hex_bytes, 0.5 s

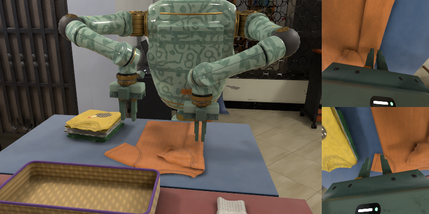R -112 340 892, 0 100 0, 97 0 -23, 28. L 131 398 850, 0 100 0, 99 0 -14, 9. Base. Camera 437, 0 32 95, 100 0 0

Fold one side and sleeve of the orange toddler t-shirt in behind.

6107398257F78188A8BE280E801903800800800E96800800800
